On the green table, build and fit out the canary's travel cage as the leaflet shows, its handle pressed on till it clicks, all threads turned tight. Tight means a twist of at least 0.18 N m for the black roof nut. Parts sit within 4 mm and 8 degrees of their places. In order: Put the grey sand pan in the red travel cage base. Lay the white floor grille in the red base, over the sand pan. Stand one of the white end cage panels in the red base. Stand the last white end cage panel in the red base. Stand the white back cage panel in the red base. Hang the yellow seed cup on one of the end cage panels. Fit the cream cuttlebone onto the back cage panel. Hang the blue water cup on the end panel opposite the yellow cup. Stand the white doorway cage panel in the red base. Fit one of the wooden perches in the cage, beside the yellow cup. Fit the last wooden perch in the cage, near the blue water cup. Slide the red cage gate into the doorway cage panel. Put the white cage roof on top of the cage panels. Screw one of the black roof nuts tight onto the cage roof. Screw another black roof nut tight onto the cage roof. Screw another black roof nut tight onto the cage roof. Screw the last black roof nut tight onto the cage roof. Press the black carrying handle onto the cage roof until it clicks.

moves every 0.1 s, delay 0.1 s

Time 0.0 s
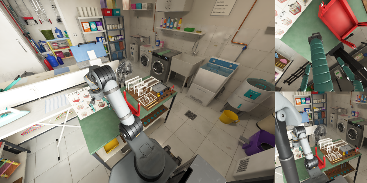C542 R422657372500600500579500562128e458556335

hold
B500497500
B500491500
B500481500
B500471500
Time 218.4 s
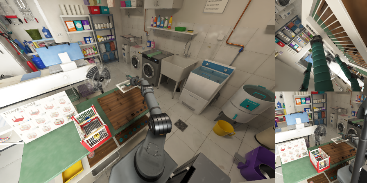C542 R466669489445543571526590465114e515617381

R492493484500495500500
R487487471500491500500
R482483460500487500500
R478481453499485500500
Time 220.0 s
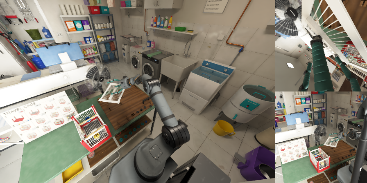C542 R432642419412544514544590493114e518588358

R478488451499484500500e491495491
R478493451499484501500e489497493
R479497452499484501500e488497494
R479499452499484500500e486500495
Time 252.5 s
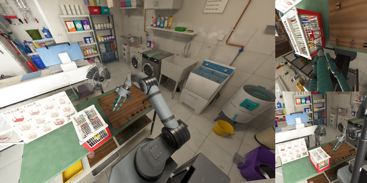C542 R452656370453578459511551585036e512580351

R546522526514488497500
R546522525513487496500
R546522526513487496500
R545522526512487496500
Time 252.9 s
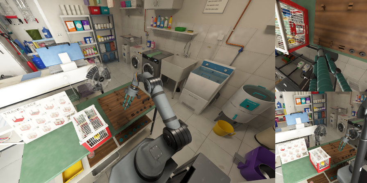C542 R472666381463587468496533594036e519581353

R546521525512487495500
R546521525512487495500
R546521525511487495500
R546521526511486495500
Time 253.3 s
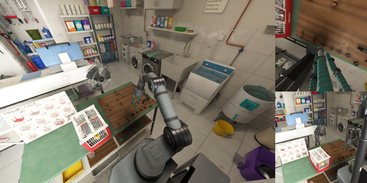C542 R492675392474594477478517596036e525583356

R546521526511486494500
R547521525510486493500
R546520526510486493500
R545521526510486493500
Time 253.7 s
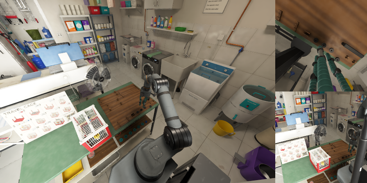C542 R512684403486598487459506591036e532587359

R544520525509487493500
R540518522507488493500
R530513517506491495500
R519509512504494496500
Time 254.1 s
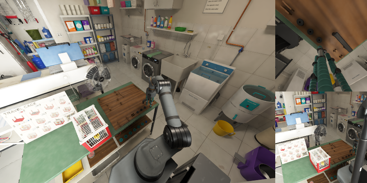C542 R530693413497600497442501582036e537592362

R511505507503496497500
R505503504
hold
hold
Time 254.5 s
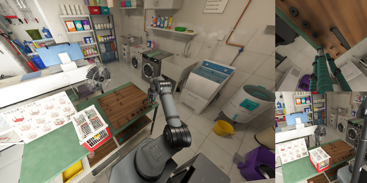C542 R535695416500600500438500579036e539594363

hold
hold
hold
R499508499
R499517499
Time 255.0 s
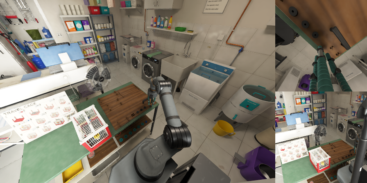C542 R535695416500600500438500579036e539594363

R499522499
R499521500
R499515500
R500508500
